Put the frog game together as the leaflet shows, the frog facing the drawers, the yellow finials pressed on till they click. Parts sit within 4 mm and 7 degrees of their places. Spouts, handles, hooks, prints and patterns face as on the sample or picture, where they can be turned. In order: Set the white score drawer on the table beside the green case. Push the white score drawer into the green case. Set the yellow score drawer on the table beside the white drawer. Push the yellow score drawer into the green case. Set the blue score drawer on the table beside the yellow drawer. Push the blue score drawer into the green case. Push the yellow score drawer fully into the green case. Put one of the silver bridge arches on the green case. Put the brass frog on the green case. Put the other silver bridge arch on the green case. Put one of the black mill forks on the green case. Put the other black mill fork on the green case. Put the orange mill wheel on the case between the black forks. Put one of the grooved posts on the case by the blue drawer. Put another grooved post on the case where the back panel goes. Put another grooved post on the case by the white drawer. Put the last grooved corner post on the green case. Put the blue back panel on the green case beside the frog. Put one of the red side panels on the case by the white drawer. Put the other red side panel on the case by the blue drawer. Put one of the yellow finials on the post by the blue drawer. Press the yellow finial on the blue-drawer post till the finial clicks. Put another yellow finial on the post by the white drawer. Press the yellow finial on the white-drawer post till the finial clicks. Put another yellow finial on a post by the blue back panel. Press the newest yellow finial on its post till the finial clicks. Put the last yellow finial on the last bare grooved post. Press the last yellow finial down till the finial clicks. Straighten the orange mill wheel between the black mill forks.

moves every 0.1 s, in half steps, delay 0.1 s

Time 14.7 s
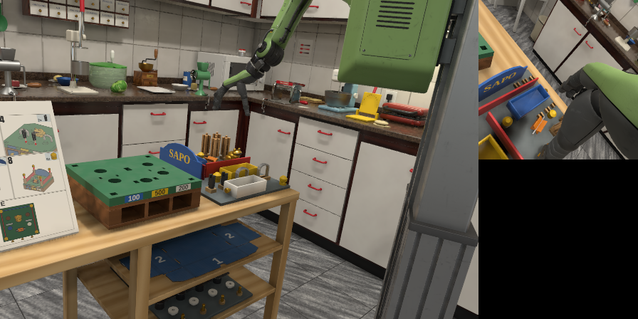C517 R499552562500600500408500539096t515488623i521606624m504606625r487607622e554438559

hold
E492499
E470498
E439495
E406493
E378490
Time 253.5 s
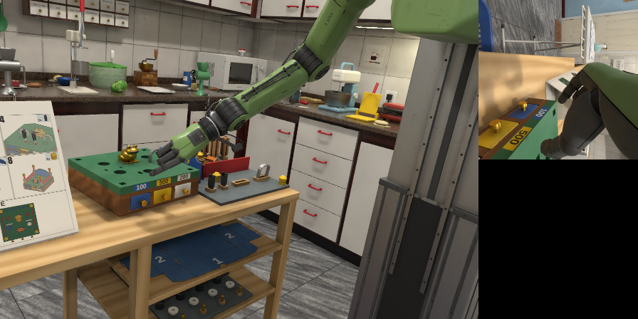C517 R463580479430568523470501405041t514508624i515586625m507544574r490540566e551505520

B460503424
R502498501 B460503424
B461503427
B463503429
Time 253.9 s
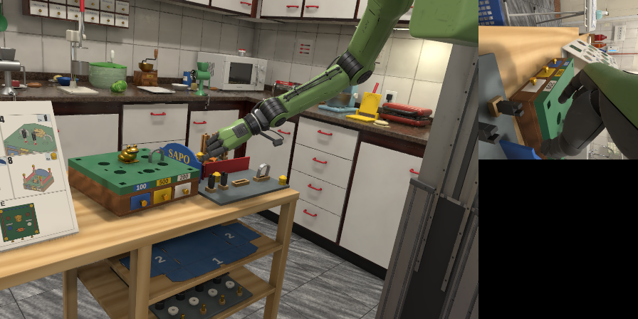C517 R492580518437568538449501414041t514508624i515586625m507544574r490540566e587505537

B466502435
B470502443
R497500497 B475502453
B480501463
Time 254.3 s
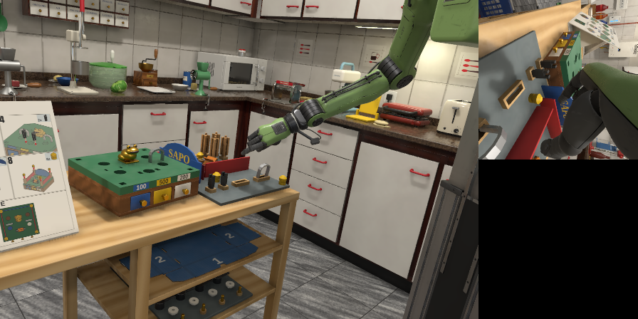C517 R523579544445568549434501425041t514508624i515586625m507544574r490540566e621505545

R497500497 B487501476
B493501487
R494502497
hold
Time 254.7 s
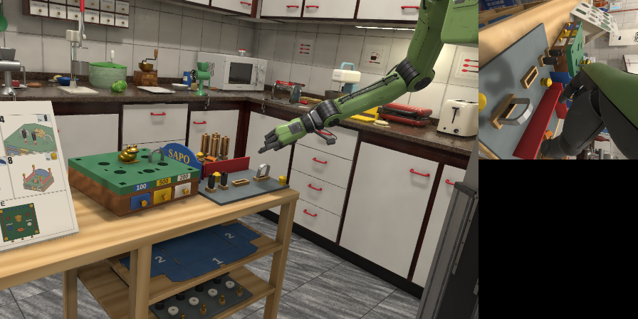C517 R534579551448568553429501429041t514508624i515586625m507544574r490540566e636505546

R498500498
hold
hold
hold
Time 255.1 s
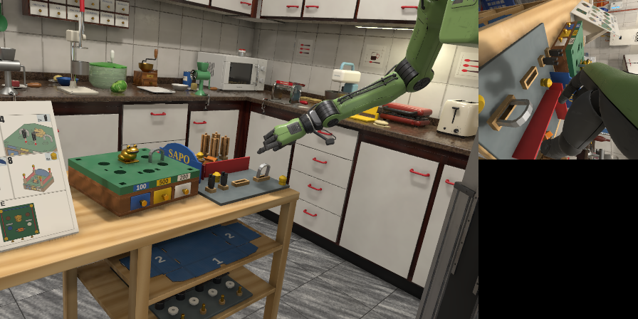C517 R534580550449568553429501429041t514508624i515586625m507544574r490540566e636505546

hold
R498502500
R496516499502502502500
R494530499501502504500
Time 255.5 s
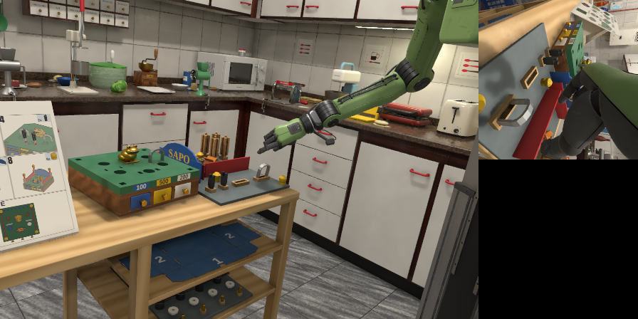C517 R534580551448567553429501430041t514508624i515586625m507544574r490540566e636506546

R496534497501502504500
R498526498
R498514498
hold
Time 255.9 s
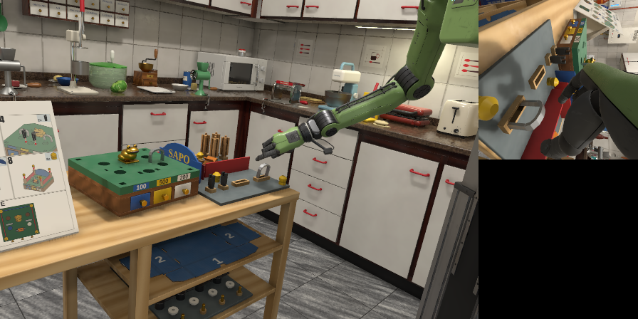C517 R533586550448566554428500431041t514508624i515586625m507544574r490540566e634511540

R500500500500500500500
hold
R500502500
R500510500e500510500
R500526500e500526500
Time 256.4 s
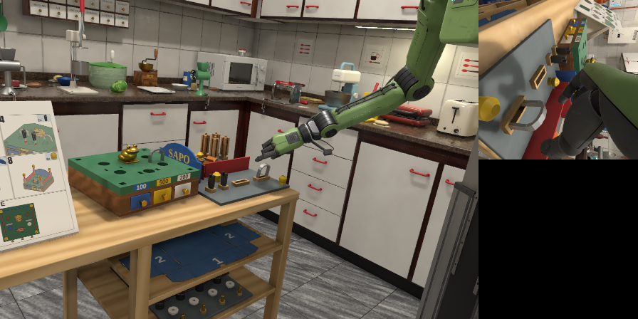C517 R533587550448565554428500431041t514508624i515586625m507544574r490540566e634512540

R500540500e500540500
R500544500e500544500
R500536500e500538502
R500522500e500524502
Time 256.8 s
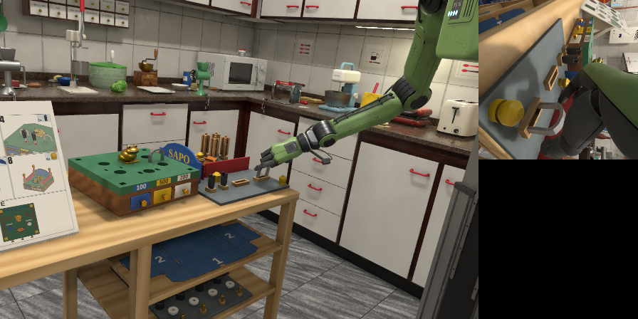C517 R533595550448566554428500431041t514508624i515586625m507544574r490540566e634519539

hold
R500500498
hold
hold
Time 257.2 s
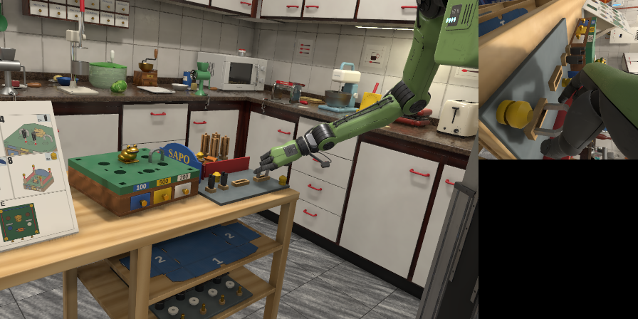C517 R533597550448566554428500431041t514508624i515586625m507544574r490540566e634522540

hold
Rt500510500i500491500
Rt500514500i500488500
Rt500513500i500488500
Rt501502500i501496500
Rt501505500i501492499m500500499r500500499
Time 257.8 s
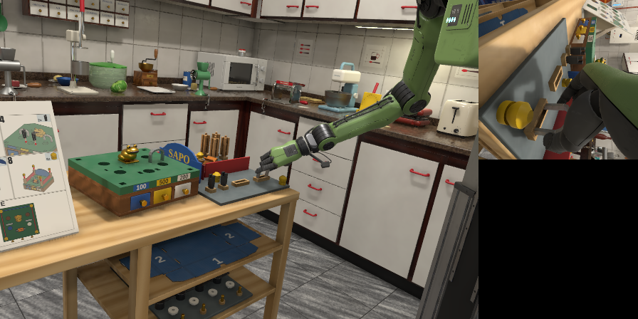C517 R533597550448566554428500431028t514517624i514578626m507544574r490540566e634522540

Rt502514498i502484497m500500497r500500497
Rt502520496i503479495
Rm500500497r500500497
Rt502522495i503478495m500500497r500500497
Ri502478495m500500497r500500497
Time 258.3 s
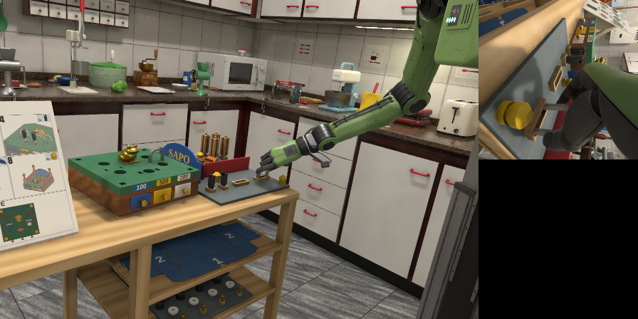C517 R533597550448566554428500431027t515518624i516576625m507544571r490540563e634522540

Rm500500497r500500497
Rm500500497r500501497
hold
R502490500m500500497r500501498
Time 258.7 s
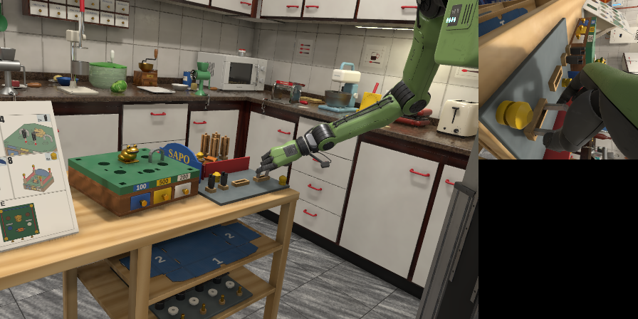C517 R533597550448566554428500431027t515518624i515576625m507544567r490540559e634522540

R500472500498498498500
R501454504499498496500
R504446513497500493500m500501498r500501499
R507448528496504489500
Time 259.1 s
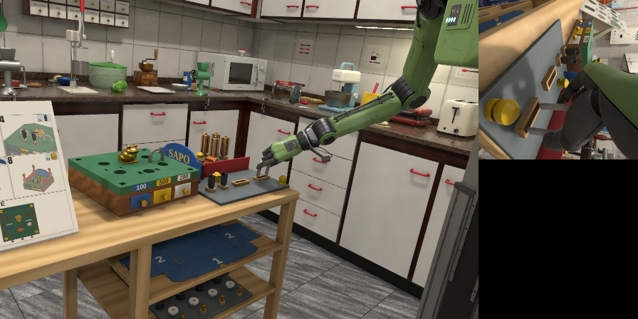C517 R533592551448567553428501430027t515518624i515576625m507544564r490541557e635518544

R512456547494512485500
R514462559495518483500
R512464563497520483500
R510462561498522486500
